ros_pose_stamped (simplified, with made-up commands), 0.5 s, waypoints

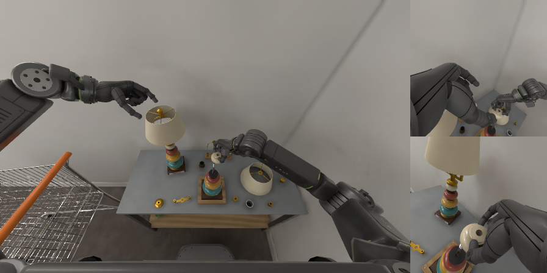R 463 -49 365, -14 31 -94, 94 33 -3, 17, tips 14 18 92, 15 56 93, 5 38 52, -9 36 47, -18 35 43. L 449 165 629, -27 -75 -61, -91 40 -9, 39, tips 13 -4 105, 12 -74 105, 6 -36 62, -8 -34 55, -18 -33 50. Base. Head 0 48. Camera 133 2 857, 67 0 -74, 0 -100 0
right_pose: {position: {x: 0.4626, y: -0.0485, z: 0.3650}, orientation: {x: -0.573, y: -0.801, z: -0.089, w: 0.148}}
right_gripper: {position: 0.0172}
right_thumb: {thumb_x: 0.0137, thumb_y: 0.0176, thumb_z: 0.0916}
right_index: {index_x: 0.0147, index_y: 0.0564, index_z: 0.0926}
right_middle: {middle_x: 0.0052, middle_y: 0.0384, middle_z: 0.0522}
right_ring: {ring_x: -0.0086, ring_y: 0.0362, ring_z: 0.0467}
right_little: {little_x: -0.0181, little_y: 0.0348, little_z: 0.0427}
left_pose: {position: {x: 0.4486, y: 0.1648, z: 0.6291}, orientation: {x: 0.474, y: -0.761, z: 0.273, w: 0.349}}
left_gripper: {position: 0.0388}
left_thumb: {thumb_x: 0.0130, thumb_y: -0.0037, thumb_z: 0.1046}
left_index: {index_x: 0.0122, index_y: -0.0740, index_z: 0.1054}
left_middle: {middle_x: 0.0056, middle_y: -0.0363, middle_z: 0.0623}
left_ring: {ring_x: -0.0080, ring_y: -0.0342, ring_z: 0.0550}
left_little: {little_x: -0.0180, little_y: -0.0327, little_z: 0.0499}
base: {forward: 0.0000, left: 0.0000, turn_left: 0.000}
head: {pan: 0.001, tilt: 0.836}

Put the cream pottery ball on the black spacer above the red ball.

right_pose: {position: {x: 0.4557, y: -0.0360, z: 0.3575}, orientation: {x: -0.561, y: -0.809, z: -0.087, w: 0.150}}
right_gripper: {position: 0.0026}
right_thumb: {thumb_x: 0.0137, thumb_y: 0.0206, thumb_z: 0.0896}
right_index: {index_x: 0.0159, index_y: 0.0479, index_z: 0.0891}
right_middle: {middle_x: 0.0052, middle_y: 0.0380, middle_z: 0.0526}
right_ring: {ring_x: -0.0089, ring_y: 0.0356, ring_z: 0.0470}
right_little: {little_x: -0.0175, little_y: 0.0340, little_z: 0.0435}
left_pose: {position: {x: 0.4486, y: 0.1643, z: 0.6292}, orientation: {x: 0.474, y: -0.761, z: 0.273, w: 0.349}}
left_gripper: {position: 0.0391}
left_thumb: {thumb_x: 0.0128, thumb_y: -0.0033, thumb_z: 0.1046}
left_index: {index_x: 0.0122, index_y: -0.0742, index_z: 0.1054}
left_middle: {middle_x: 0.0056, middle_y: -0.0371, middle_z: 0.0615}
left_ring: {ring_x: -0.0080, ring_y: -0.0343, ring_z: 0.0551}
left_little: {little_x: -0.0177, little_y: -0.0327, little_z: 0.0495}
base: {forward: 0.0000, left: 0.0001, turn_left: 0.000}
